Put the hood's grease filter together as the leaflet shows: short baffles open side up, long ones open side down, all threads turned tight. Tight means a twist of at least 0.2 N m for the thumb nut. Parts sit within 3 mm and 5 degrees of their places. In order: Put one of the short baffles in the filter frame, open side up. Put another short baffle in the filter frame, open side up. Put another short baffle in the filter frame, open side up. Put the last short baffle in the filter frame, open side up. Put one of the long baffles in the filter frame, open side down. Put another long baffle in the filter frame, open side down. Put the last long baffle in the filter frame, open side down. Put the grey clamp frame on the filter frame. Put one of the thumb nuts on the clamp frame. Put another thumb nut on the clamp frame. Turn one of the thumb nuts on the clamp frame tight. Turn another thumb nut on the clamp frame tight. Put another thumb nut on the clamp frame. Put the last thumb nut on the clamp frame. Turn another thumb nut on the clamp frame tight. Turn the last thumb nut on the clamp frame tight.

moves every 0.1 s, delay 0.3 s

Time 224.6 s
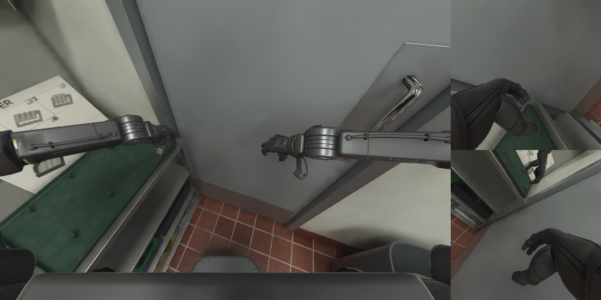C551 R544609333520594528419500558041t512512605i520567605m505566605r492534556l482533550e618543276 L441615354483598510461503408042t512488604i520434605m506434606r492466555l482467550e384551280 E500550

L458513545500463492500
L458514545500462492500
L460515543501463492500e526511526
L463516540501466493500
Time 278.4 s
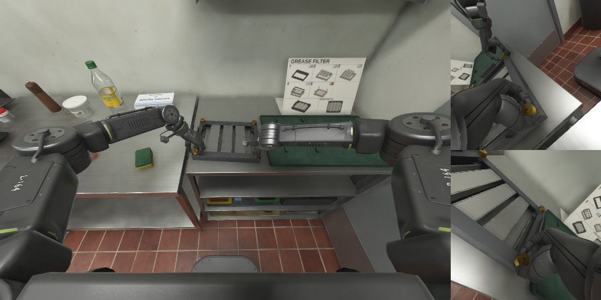C550 R536632352498599489521511597020t512523604i520556605m505556605r492534548l482534543e594556300 L467632357489599502402488513020t514477604i520445605m505444605r492465547l482465543e410566302 E500550

R500498500500495500500t500499500i500503500m500503500 L502498499500495500500t500501500i500497500m500497500
R499497499500474501500t501499500i500503500m500503500 L501497500500474500500t500501499i500496500m500497500e486492494
R499496499500452501500t501495500i500506500m500506500r500500502l500500501e520489488 L500496500500451500500t499504499i500494500m500495500r500500501l501500501
R499496498500436501500t501494500l500499503e522486486 L500496500500435500500t498504499l500500501
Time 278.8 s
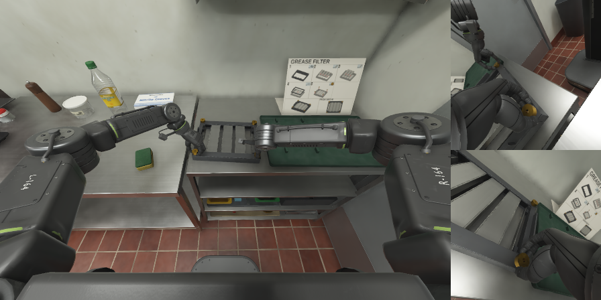C551 R536632352497599490532510594023t511521604i520557605m505557605r492534548l482534543e592557301 L467632356490599503404489525024t514480605i520444605m504443605r492465548l482466543e412567303 E500550

R499496497500429500500t501494500r500500504 L500496499501429499500t498504500i500496500r500501505l501501504
R499497498501430501500t501498500l501499505 L501497499501431498500t499501500l500501503
R499498499501433501500 L501498499501435498500r500500503e491485495
R499498501501436502500t500506500i500495500m500496500r500500504l500499504 L501498499501437498500t500495500i500504500m501504500r500500503l500500503
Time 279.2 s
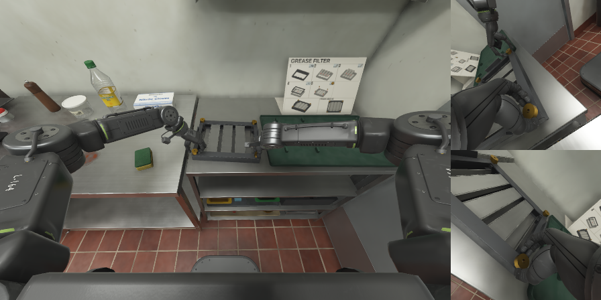C551 R535631352500599489504511599030t512518604i520561605m505561605r492534549l482534543e597554298 L467631356488599500401488495031t514483604i520440605m505439605r492466549l482466544e406562300 E500550

R499498501501437502500m500495500 L500499500501436498500i500506500
R499498500501435502500i500495500m500495500l500500501 L500498501502434499500i500504500
R499500498501430502500t500504500i500495500m500495500 L499500501502429499500t500497500i500504500m500504500
R499501497500428503500t500503500i500495500m500495500 L499501501502427500500t500497500i500504500m500499500
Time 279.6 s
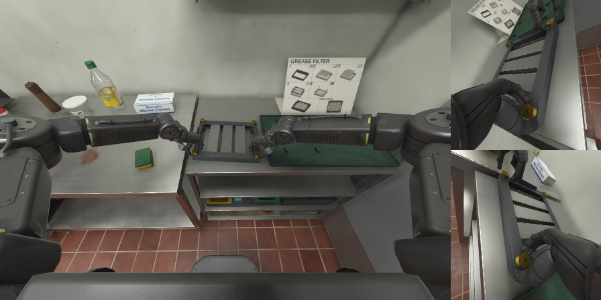C551 R535630352510599491429513570035t513515604i520563605m505563605r492534553l482533549e599551297 L466630356491599491435488425034t513484604i520437605m505438605r492466553l482467548e402555298 E500550

R498501497500443503500t500503500i500499500 L498502500502443500500
R498501497500465502500t500501500i500498500m500499500 L499501500501465500500t500497500i500499500
R499501497500484501500t500506499i499496499m500498499r500500499l500500499 L499501499501484500500t500497500
R499501497500497500500t501512497i499493498m500496498r500500497l500500498 L499500498500497500500t500499500i500501500m500501500
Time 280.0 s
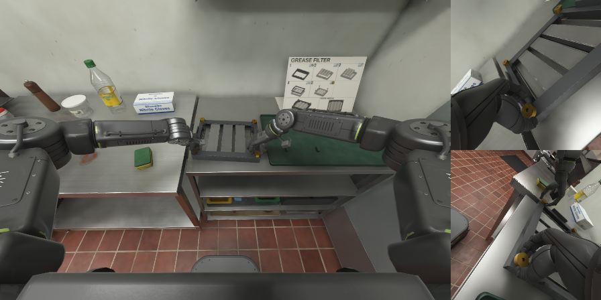C551 R536630352513599498402513516024t513521604i520558606m505558605r492534556l482533550e596559298 L467630356499599488492488401026t513480604i520442605m506441605r492467555l482467550e405558300 E500550

R499501499500520500500t501515496i499493498m500494498 L500501498500520500500t500495499i499504500m500503500r500499499l500500499e493494496
R500501500500544499500m500495498l501500498 L500501499500544500500r500500497l501500498
R500500500501562500500t501516496i499494499m500494498r500500498l501501498 L501500499500562500500t500495499i499505499m500503499
R500500500501568500500i499493498r500500498e519472489 L501500498500569500500t500493499m500503499l501500498
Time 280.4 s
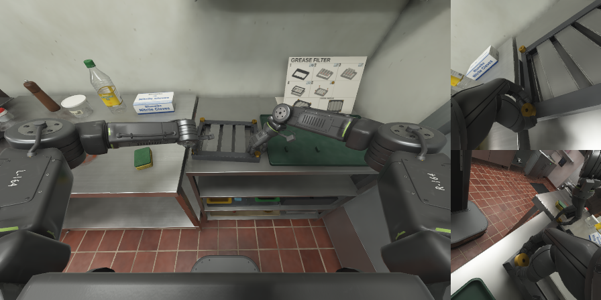C551 R535630352510599502403511477021t513521604i520555605m505555605r492534555l482533549e592562300 L467630356504599490531490405024t513478604i520442605m506439605r492467555l482467550e409560302 E500550

R500499500501568501500t502514496m500493498r500500498l500500498 L500499499501568500500t500492499i500505499m500504499r500500498l500500498
R500499500501564502500r500500498l500500498e501468500 L501499499501565499500t500492498i500506499m500505499r500500498e494492496
R500500500501562502500 L500499500501562499500t500490497i499507498m499506498r499500498l500500498
R500500499501563502500r500500498l500500498 L501499500501564499500t500489496i499507498m499507498r499500498
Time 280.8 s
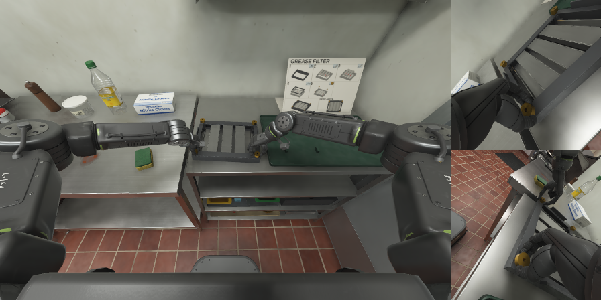C550 R535632352512599497405513529020t512523604i520555605m505555605r492534552l483534547e598559297 L467632356497599488479488403021t513476604i520444605m506441605r492467552l483467547e404559299 E500550

R501500500501567501500 L501499500501567498500r500500498l500499498
R501499500502572501500 L501499499501572498500t499488496r500499498
R501499500502576500500m500492497r499501499l500501499e476513516 L501498498500575497500t498487496m501504499
R501499500502562500500 L502498498500562497500
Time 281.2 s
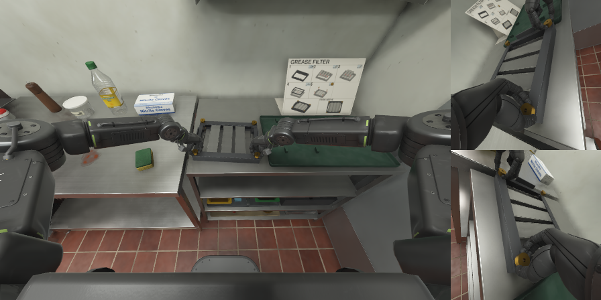C551 R536632352507599490445512582019t512523604i520555605m505556605r492534550l482534545e599552297 L467633356490599492422487438020t514476604i520445605m505442604r492467550l482467545e402558298 E500550

R501500500502540500500 L503499499500540497500
L503499499500520498500
Rt504515496r500501499l500501499 Lt496487496r500499499l500499499
hold
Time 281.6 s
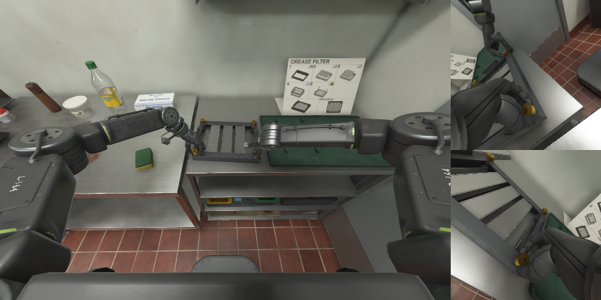C551 R536632352498599489516511598020t512523604i520555605m505556605r491534548l482534543e594555300 L466632356488599501401488508019t515476604i520446605m505443605r492466548l482466544e409565302 E500550

hold
hold
hold
hold
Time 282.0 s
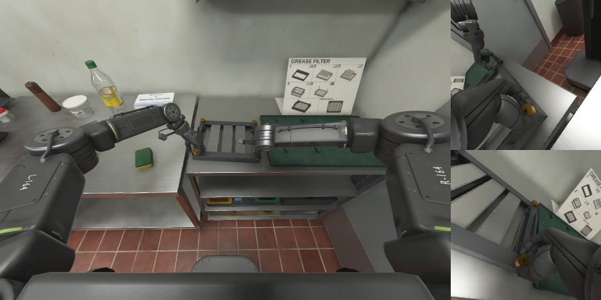C551 R536632352497599491532510594019t511523604i520555605m505556605r491535547l482535543e593556301 L467632356490599503404489525020t514477604i520447605m506443604r492465548l482465543e412566303 E500550

Rt505515496r500501500
R502500500
hold
Lt496487496i499504499r500499499
hold
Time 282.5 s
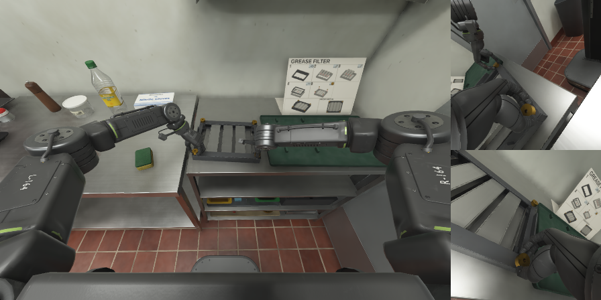C551 R536632352497599490532510594019t511523604i520555605m505556605r491536547l482535542e593556301 L467632356490599503404489525020t514477604i520447605m506443604r492465547l482465543e412566303 E500550

hold
Rt503510498i499496499m500496499 L503498500t498491498i500503499m500502499
Rt501502500i500499500m500499500 L502497501t500498500i500501500m500501500
R501499500t500499500i500501500m500501500 Lt500501500i500499500m500499500
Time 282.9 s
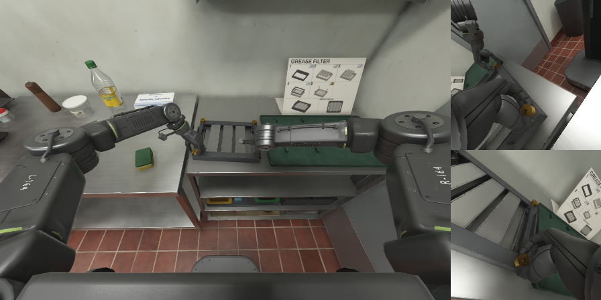C550 R536632353497599490532510594020t512522604i520555605m505555605r492536547l482535542e593556301 L467632356490599503404489525020t513477604i520447605m506443604r492464547l482465543e412567303 E500550

R501498500500497500500t500499500i500502500m500502500 L502497501500496500500t500501500i500498500m500498500e500496500
R501497499503477499500t500499500i500502500m500502500 L501497501500477499500t499501500i500498500m500497500e488493495
R500496498507455499500t500498500i500503500m500503500e522491486 L500496501500454497500t499501500i500497500m500497500
R500498497511439500500t500495500i500507500m500507500r500500501l500499501e530490480 L499496500500439496500t499505499i500492500m500494500r500501502l500500501
R500499496512433502500t500501500i500502500m500501500r500498507l501497505 L499496499502433495500t499506500i500492500m500496501r500501503l501502502
